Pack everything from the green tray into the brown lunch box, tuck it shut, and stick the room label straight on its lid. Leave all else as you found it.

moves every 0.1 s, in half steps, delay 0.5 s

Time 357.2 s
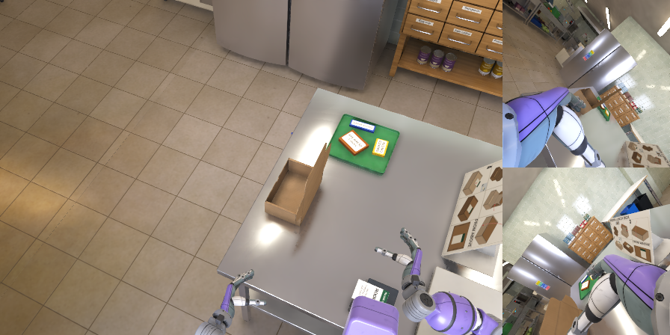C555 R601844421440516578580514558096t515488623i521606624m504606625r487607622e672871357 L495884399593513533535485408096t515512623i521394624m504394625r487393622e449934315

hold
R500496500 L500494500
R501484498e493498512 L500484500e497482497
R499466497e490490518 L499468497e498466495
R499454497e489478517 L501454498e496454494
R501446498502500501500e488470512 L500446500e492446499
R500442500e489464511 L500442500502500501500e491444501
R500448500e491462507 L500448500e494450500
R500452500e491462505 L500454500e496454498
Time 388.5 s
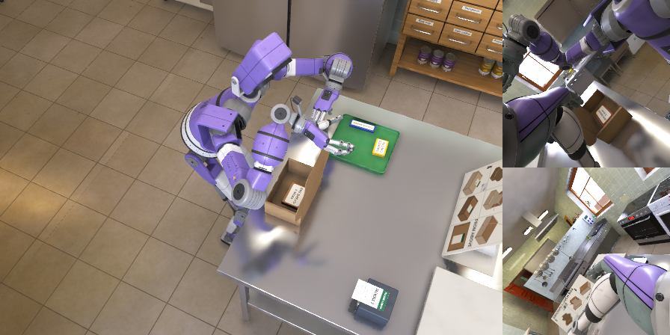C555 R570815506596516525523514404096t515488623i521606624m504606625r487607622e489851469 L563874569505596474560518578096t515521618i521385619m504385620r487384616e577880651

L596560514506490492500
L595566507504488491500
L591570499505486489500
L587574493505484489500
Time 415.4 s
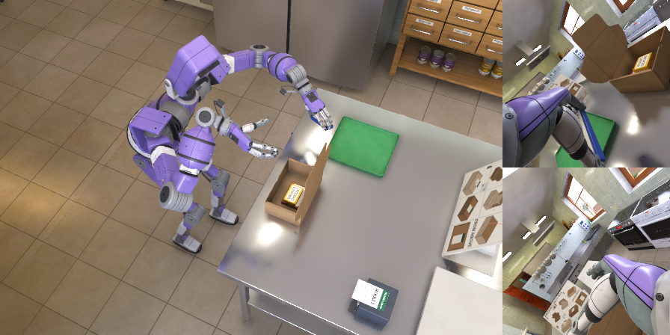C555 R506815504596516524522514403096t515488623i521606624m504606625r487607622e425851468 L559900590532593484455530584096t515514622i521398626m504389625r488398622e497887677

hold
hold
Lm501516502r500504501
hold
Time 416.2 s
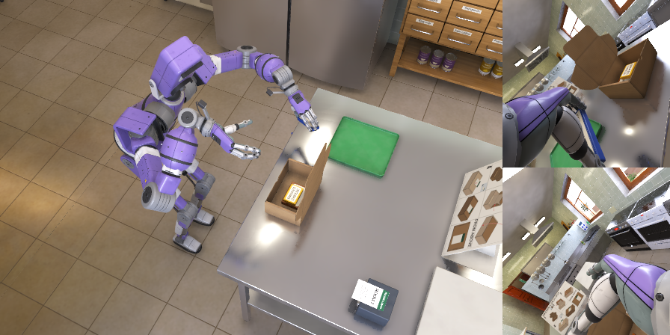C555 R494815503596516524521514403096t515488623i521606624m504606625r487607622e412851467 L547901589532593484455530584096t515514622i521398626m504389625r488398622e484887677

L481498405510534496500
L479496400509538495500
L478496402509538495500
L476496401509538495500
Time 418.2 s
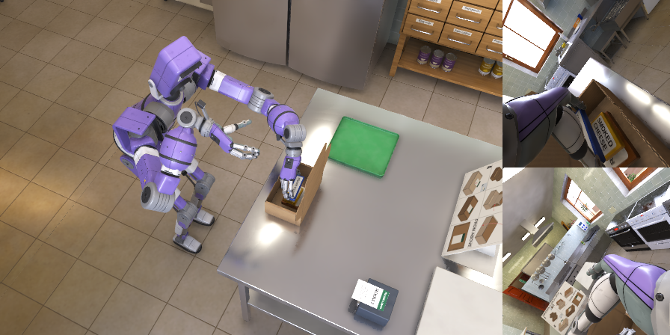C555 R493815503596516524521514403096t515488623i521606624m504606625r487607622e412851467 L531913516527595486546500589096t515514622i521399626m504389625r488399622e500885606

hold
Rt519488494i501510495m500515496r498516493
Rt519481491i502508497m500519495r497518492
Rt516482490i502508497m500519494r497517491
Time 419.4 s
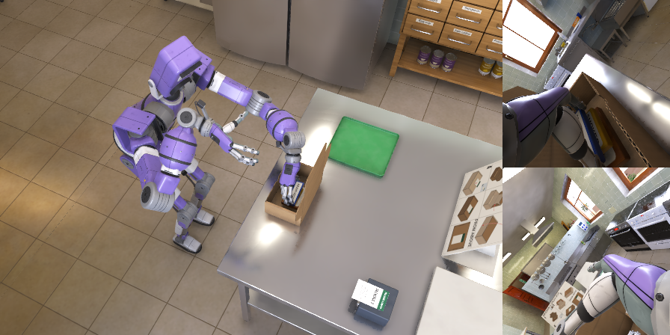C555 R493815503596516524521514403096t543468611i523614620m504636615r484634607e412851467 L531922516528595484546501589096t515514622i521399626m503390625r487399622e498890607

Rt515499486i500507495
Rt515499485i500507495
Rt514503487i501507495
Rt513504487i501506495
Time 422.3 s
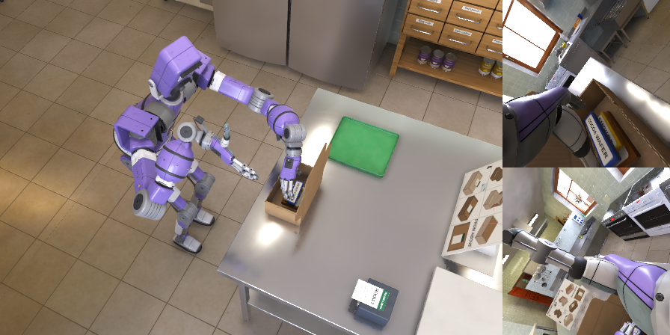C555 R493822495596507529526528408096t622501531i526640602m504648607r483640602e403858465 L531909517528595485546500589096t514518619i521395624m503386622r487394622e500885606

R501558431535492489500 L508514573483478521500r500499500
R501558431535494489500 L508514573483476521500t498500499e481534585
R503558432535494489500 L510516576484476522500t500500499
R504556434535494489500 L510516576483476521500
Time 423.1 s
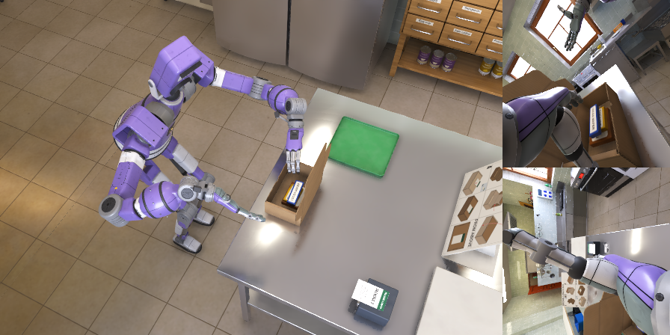C555 R494846465591474533542566437096t622501531i526640602m504648607r483640602e372868465 L533904543511595470514529595096t514524616i521382617m504381618r487381614e499895634

R502504496
R501500498500500500500 L500502500500500500500
hold
L500500500
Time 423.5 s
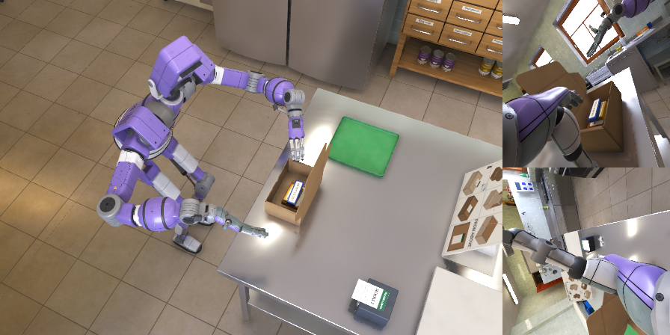C555 R495854454588462530548574453096t622501531i526640602m504648607r483640602e369869466 L534907557504592460496540592096t515524616i521382617m504381618r487381614e492900649

hold
hold
R499500502
R498500504
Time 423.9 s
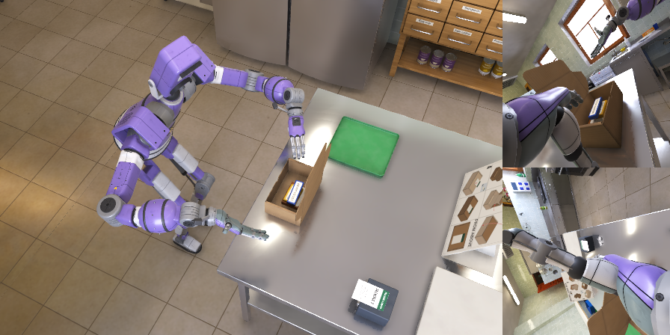C555 R495855453587461529548575454096t622501531i526640602m504648607r483640602e369869466 L534907558503591459493541591096t515524616i521382617m504381618r487381614e491901653

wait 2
Li501502501m500502501r500502501
Lt502502500i503494496m500498500r498494497
Li503494497m500494498
Li502494496m500493497r498494497
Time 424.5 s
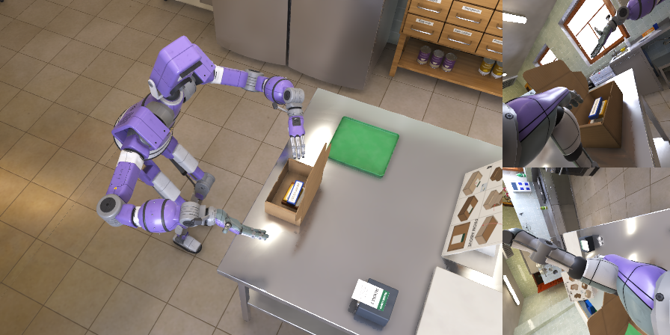C555 R495855453588461529548575454096t622501531i526640602m504648607r483640602e369869466 L534907558503591459493541591096t515524616i521382617m504381618r487381614e491901653

Lt502502500i501494496m500494498r499494496
Li501494496r499494497
Lt502502500i501494496m500498500
Lt502503499i501494496m500498500r499497498
Lt502505497i501494495m500498499r500497498
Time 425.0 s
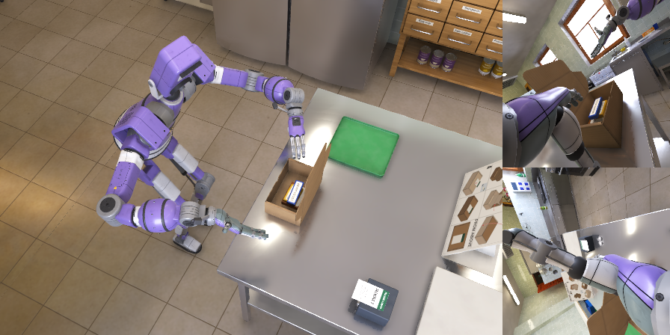C555 R495855453588461529548575454096t622501531i526640602m504648607r483640602e369869466 L534907558503591459493541591096t517526616i524377614m504378617r485376612e491901653

Lt506506496i500495496m500498500r500497498
Lt507505497i500496497m500498500r500498499
Lm500498500r500498499
Lt504501499i500498498m500497499
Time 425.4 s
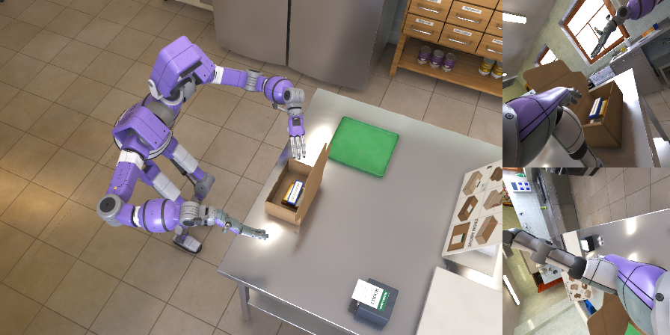C555 R495855453587461529548575454096t622501531i526640602m504648607r483640602e369869466 L534907558503591459493541591096t519526617i525370609m504373616r484369609e491901653

Lt507503497i500498498r500498499
R501498503505498498500 Lm500497499
R505492509514496493500e505496498 Lr500498499
R512484518527494487500 Lt502500500m500498500
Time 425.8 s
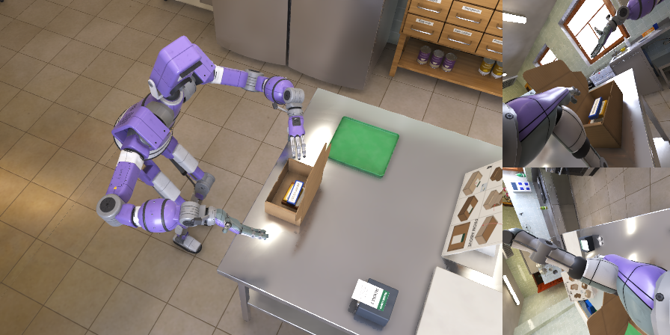C555 R495855453587461529548575454096t622501531i526640602m504648607r483640602e369869466 L534907558503591459493541591096t526530615i526364604m504370616r484366606e491901653

R517472527545492482500 Lt502500500m500498500r500498499
R522464535561488478500e523514497 Lt503500499m500498499r499498498
R526458537574486474500e528512496 Lt506500499m500497499r499497498
R528454538588484472500e534514497
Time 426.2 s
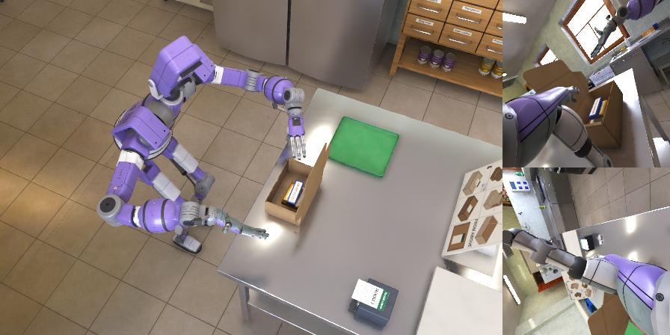C555 R495855454587459529550575457096t622501531i526640602m504648607r483640602e369869466 L534907558503591459493541591096t533532612i526361602m504367615r484364605e491901653

R529454538601480471500e543516496 Lt502500500m500498499r500499499
R532456537613474474500e549514497 Lt505500499m500497499
R537462537620470477500e551514498 Lt506501498
R541474537625470481500e555512499 Lt507501498m500498499
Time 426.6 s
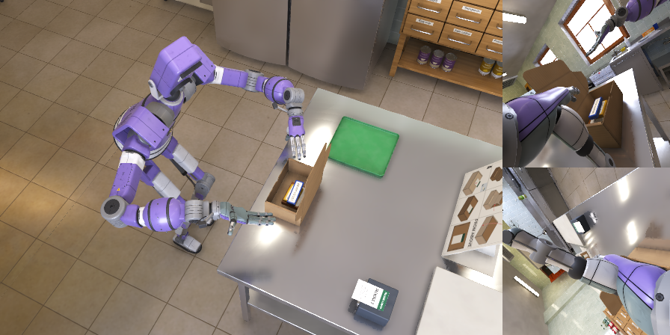C555 R498848459578440516562578489096t622501531i526640602m504648607r483640602e372871465 L534907558503591459493541591096t536533612i526361602m504364614r483361603e491902653

R546488541631468488500e565504501 Lt507501497m500497498
R550504547630468496500e562500502 Lt508502496m500497498
R554518557631468503500e563498505 Lt507503495
R552532567624470511500e562490507 Lt506501497m500498499
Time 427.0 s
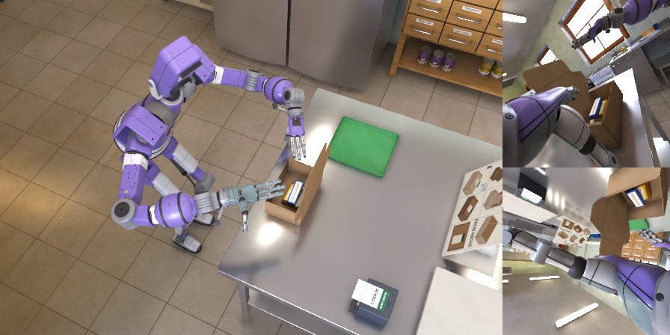C555 R504838465566429475572548551096t622501531i526640602m504648607r483640602e381873464 L534907558503591459493541591096t542532612i526361602m504360613r483360602e491901653

R548542581619472515500e562484508 Lt505501497m500498498
R541550589610476522500e559482510 Lt504500498m500498498
R534554595601480527500e554476510 Lt505500498m500498499
R521556594589486531500e551476513 Lt504500498m500499500
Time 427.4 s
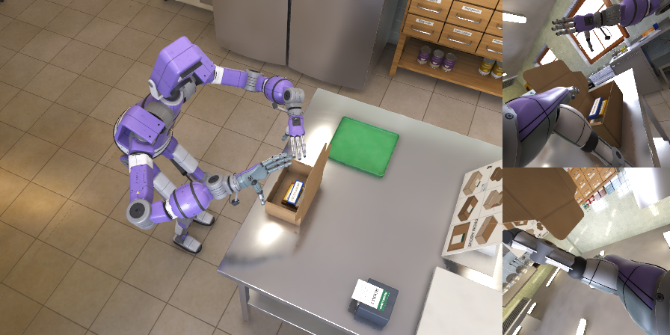C555 R515838473572470438557475578096t622501532i526640602m504648607r483640602e394875465 L534907558503591459493541591096t552531609i526361602m504357611r483360602e491902653

R511552592576492532500e545476512 Lt503500498m500499500
R502552583562494533500e538478512 Lt505501497m500498499
R497546570550496532500e532480511 Lt503500498
R493538558540500528500e525482508
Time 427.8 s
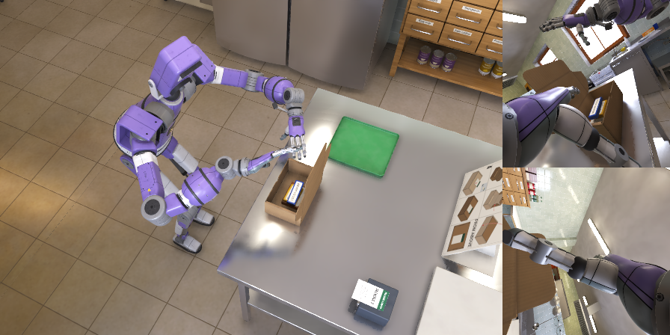C555 R525850491583531453552427544096t622501532i526640602m504648607r483640602e407872467 L534907558503591459493541591096t559531606i526361602m504354609r483360602e491901653

R492526544528500521500e520484509 Lt502502497m500500499
R494518530518500514500e513490505 Lm500499499
R496508514e506494502 Lm500500499
R498504504503500503500 Lt502500499m500501500
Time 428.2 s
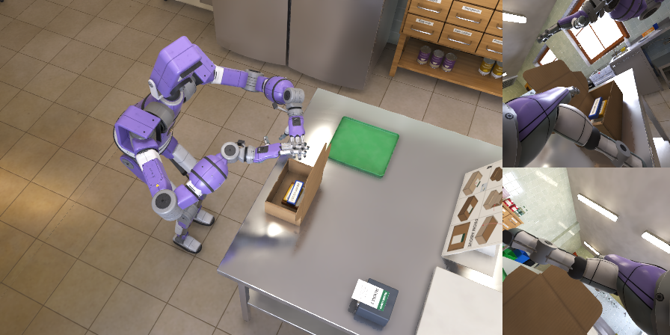C555 R526862510573567484568427507096t622501532i526640602m504648607r483640602e417868469 L534907558503591459493541591096t565529605i526361602m504352608r483360602e491902653

hold
Lt502500499
Lt503500499m500500501
Lt504499498
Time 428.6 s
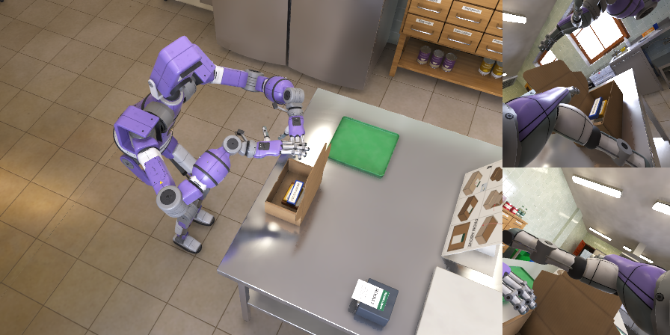C555 R525868519563578497578437494096t622501532i526640602m504648607r483640602e422865471 L534907558503591459493541591096t567530602i526361602m504351606r483360602e491901653

Lt505501496m500499500
Lt504503495
R499498497 Lt504501496
Lt505501495
Lt505500496
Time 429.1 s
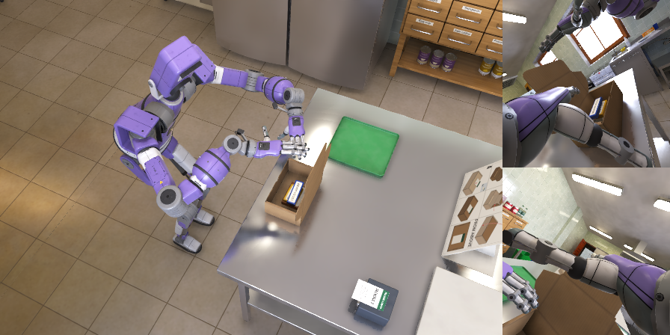C555 R524868520562578498578438494096t622501532i526640602m504648607r483640602e422864471 L534907558503591459493541591096t570530601i526361602m504352607r483360602e491901653

Lt504500497
R504502500 L500502500t504499497
R524502490 L500516500t505500495
R547502481 L502532501t505500495
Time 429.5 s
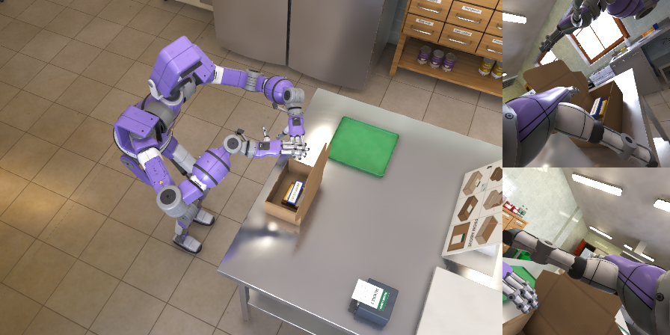C555 R524868519562578498578438494096t622501532i526640602m504648607r483640602e422864471 L534907558503591459493541591096t576528598i526361602m504351607r483360602e491901653

R566506471500502500500 L504550500i500499500
R570512468 L504558500t504499497
R557524474 L502560501t504499496
R536530482499500497500e513514510 L502554501500502500500t505499495i500498498
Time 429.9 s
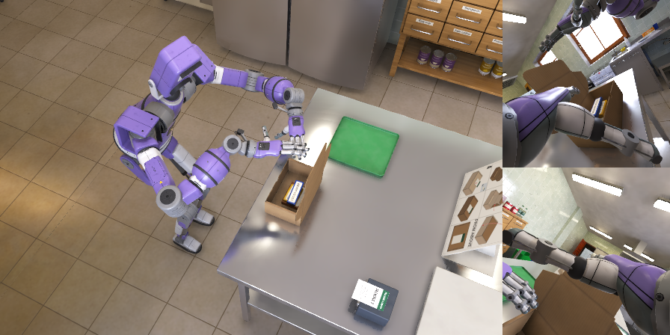C555 R525868519562578498578438494096t622501532i526640602m504648607r483640602e422864471 L534907558503591459493541591096t582526594i526361602m504351607r483360602e491901653

R514530493e501514503 L502542501t504500496
R495522502e494512498 L502530501t503499497
R484520506499500497500 L500526500t504500495i500499498
R482516507497500497500 L500524500
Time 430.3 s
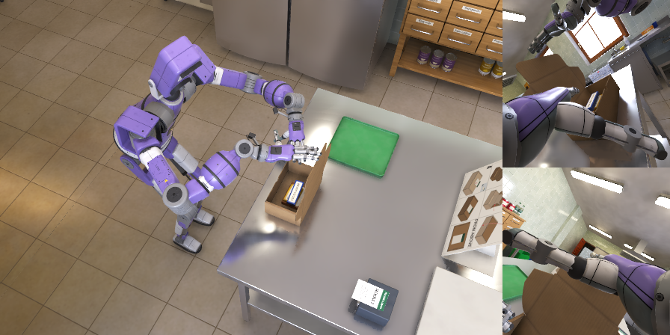C555 R537869514562579497578438493096t622501532i526640602m504648607r483640602e428865474 L535917558503591459493541591096t588525589i526360602m504351607r483360602e488905653

R484518508496500494500i500498502 L500522500t503500496i500498498
R486520507496500490500i500497503 L500522500t504500494i501498497
R490526504495500487500i501496504 L500518500t505499494r500503503
R492530503493500486500i501494506r501500501 Lt505499494i501498498r500503504
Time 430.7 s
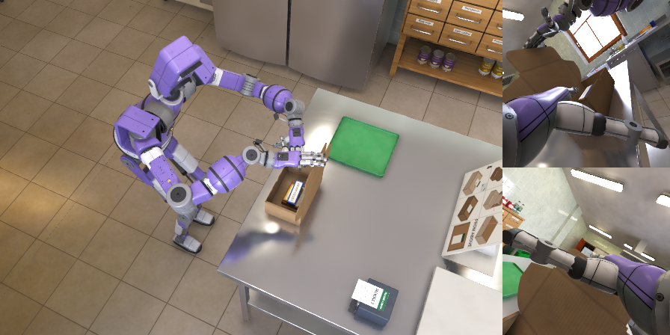C555 R541875512562578497578438493096t622501532i526640601m504648607r483640602e429868475 L535926559503591459494541591096t594521586i526359600m504351607r483360602e486908652

R491536505490502483500i500491508r501497504 Lt505499493i501498498m501499498
R486542507489502480500i499488511m499499501r501495506 Lt504502490m501498497r500503504
R494554504489500480500i499487512m499498502r500492509e481560509 Lt504503491
R506566496488500482500i499490510m499498503r500489511e483562515 Lt502503493i501500499m500501501r500504505
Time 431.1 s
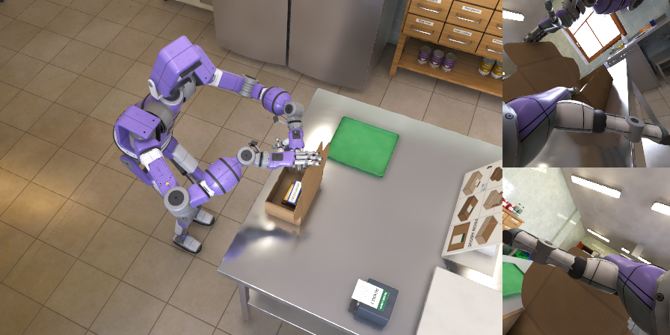C555 R538877514566575495575434495096t622501532i526642598m504648607r483641601e426872474 L535929559503591458494542591096t597521581i526358600m504351607r483357599e485910652

R516578492491500485500i500491509m499497504r500487512e488564523 Li501499499r501505505
R522576490492500488500i500492508m500498502r499493507e491562527 Lt502503492m499502502
R519558491495500491500i500496504m500500499r499501498e496548524 Lt503499493m499502502
R516554492497500497500i500501500m501502498r499505493e498538521 L500508500m499503503
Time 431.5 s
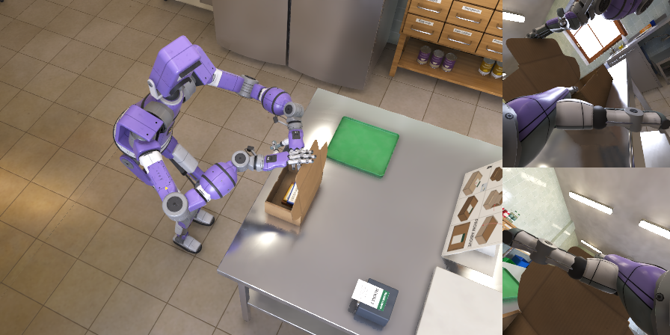C555 R534880515578562490562421500096t622501532i526642599m504649606r483643599e422882475 L535930559504590457494543590096t606514574i526356596m505350605r483354596e484910652

R518552493i500504497m501502498r500505493e500528520 Lt502499497i501500500m499502503r500503504
R519552491i500505495r500505495e503524519 Li501499499m499502502
R514544493502500505500i501505494r501502499e504516512 Lt501499497m499502502
R509536495503502508500i502505493e502506505 Lt502500494m499503503
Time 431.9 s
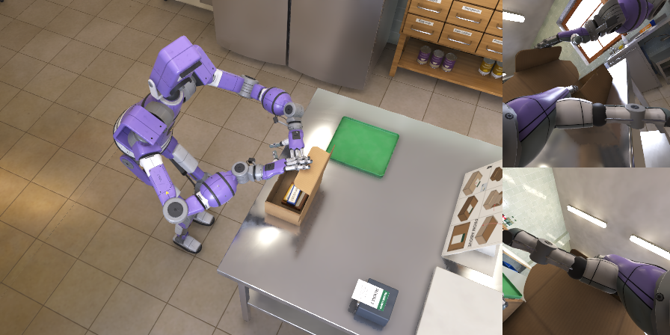C555 R536891514586548485550413507096t622501532i526636605m503646610r483635608e419895479 L535930559504590457494543590096t608516567i527355595m505351606r483354596e484910652

R503526499506502511500i502505493 Lt502500495
R500524500507500514500i502505493m499497502r501497504 Lt501500498i500499498m500503503
R500518500505500513500i501500500m499494505r501494507 Lt502499495
R497510501i499496505m499492507r501491510 L500508500t502499493m500504503
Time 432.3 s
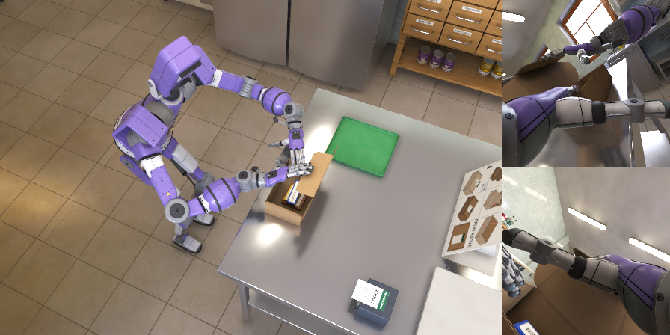C555 R539900513588546485547412508096t622501532i525640601m504648608r482640601e419902483 L535930559504590457495543590096t612513562i528354595m504351607r483354596e484910652

R491490505502500505500i498494507m499491508r501489510 L503488503505496509500t502499493i501498498r500503504
R484470508m499492507r501493506 L507464509505490515500t502499494i501498497m500502502
R473442513505500509500m499496504r500502497 L515458517502484520500t501500497m500499499
R464422518506500516500i500503497m500503498r500505493e501430461 L519468523500480526500t501499497m500497498
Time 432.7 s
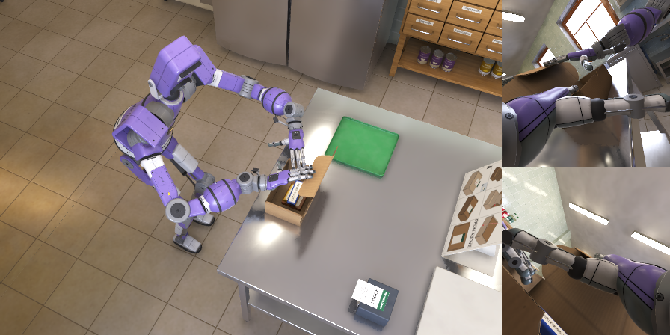C555 R539906513585551486552415505096t622501532i527646594m505651605r483644599e419902483 L535930559504590457495543590096t614510558i528354594m504352607r483354596e484910652

R462414519509500521500m500507494r500507492e507414462 L518480525499478528500t502499494
R465416516511500524500i501504495m500509492r500502498e511414470 L519484523498476530500t502499494
R483436499518504519500i500501499m500504497r500500501e510440482 L520488524498476530500t501500494m500500499
R504458480525508513500m501500500 L520488526498478530500t501503491
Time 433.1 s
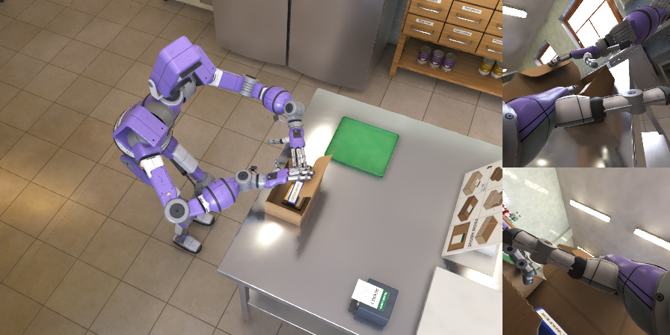C555 R538905514583554487555417504096t622501532i526640602m504644611r483637606e418900481 L536928559501591458491542591096t616509551i529354594m504355610r484355598e485909652

R519468465532512507500 L518488525498478530500t501503490
R524466458533514505500i500499500 L519488523499476528500t501501492
R523464455534514506500i500499501m500499500 L519490523499476528500t500503491
R523464455534514506500i500499501 L517488522499478528500t500503491
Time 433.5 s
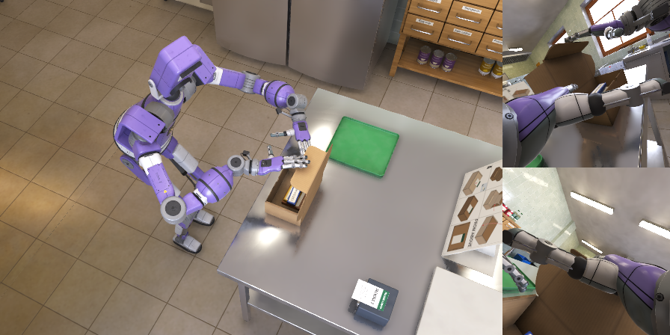C555 R529888517575565490565424499096t622501532i526641600m504649607r483642599e419884474 L539921564489590457467538587096t620499548i529353592m504352608r483357600e487906655

R521466455537516505500 L517486522500478530500t500502493m500500501
R517468455535514504500 L517486520499478528500
R513468453534514506500 L517484516499478528500
R509470454534514506500e503476497 L514482512499478528500
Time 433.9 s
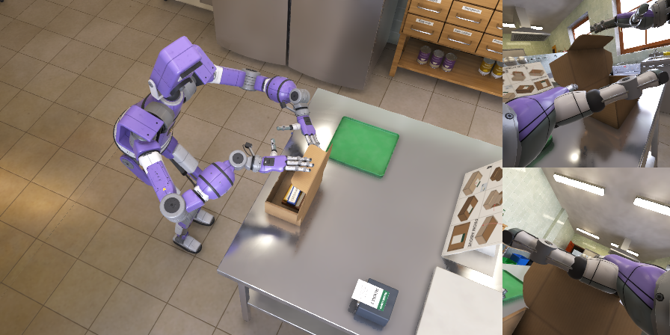C555 R532880512570571499570432478096t622501532i526641601m505649607r483641602e421879473 L543919569478586453446529579096t622496541i529353592m504352607r483357600e487904657

R504470454536514507500 L515480511498478530500m500500499
R499472452536514507500 L515478506498478530500
R490474450537512505500 L514472497498478530500
R480476448537510505500 L514468488498478530500e516478492
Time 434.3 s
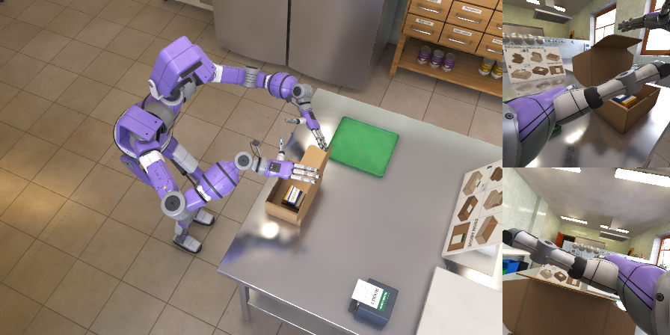C555 R536873504568573510569442457096t622501532i526640601m505648607r483641602e424876474 L546916573469580449430517570096t622499532i529353592m504352607r483357600e488901659

R461480449535508504500 L512460472497478529500m500500501
R442486447537506505500 L511450457495478528500
R433502452537504505500 L513450443490476524500
R433514459538504503500 L518454436487474521500
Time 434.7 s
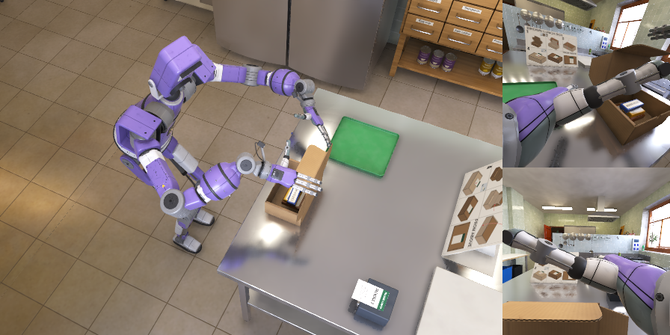C555 R537866494565572524566462435096t622501532i526640601m505648607r483641602e424871473 L549911576461571441417500555096t622498532i529353592m504352607r483357600e490899659

R443528472539502501500 L523460434486472518500m500500499
R456538481539502499500 L527460435485470515500
R473552493538504497500e448522494 L527466435484468513500
R487560501538504497500 L529468436483468510500
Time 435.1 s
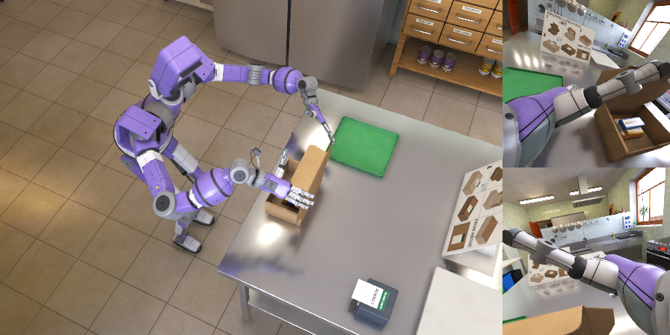C555 R530862483565565539562484424096t622501532i526640601m505648607r483641602e417870469 L552902570457560433411482542096t622498532i529353592m504352607r483357600e494895655

R506568507538504497500 L529470436483468510500
R527566507536506496500 L530472439483468510500m500500501
R563552505529504499500 L527478446486472507500
R592532502519502501500 L520482457490478504500
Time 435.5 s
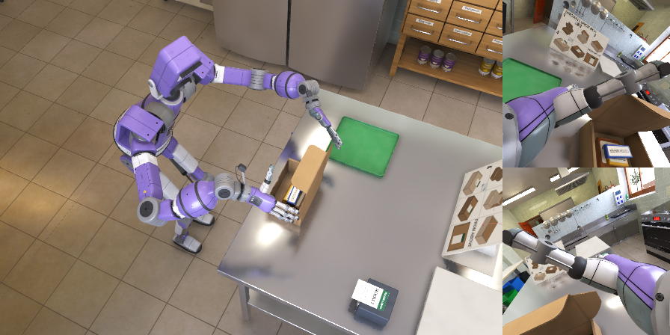C555 R517866477566552554561507421096t622501532i526640601m505648607r483641602e403874466 L557892556464547420407473525096t622498532i529353592m504352607r483357600e497893646

R595514501508502501500 L512492477495488502500
R576504499504502502500 L505498493497496501500
R543498501
R515498500
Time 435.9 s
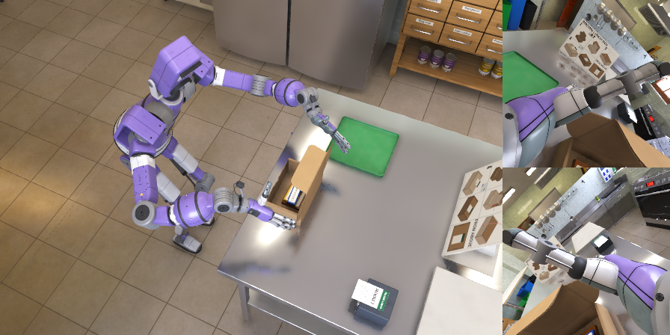C555 R518879478569534564558526423096t622501532i526640601m505648607r483641602e399880467 L563886542481534408406467508096t622498532i529353592m504352607r483357600e499893636

Lm500500499
hold
R501498503499500502500 L501500498
R514498512500500504500 L498500484501498503500
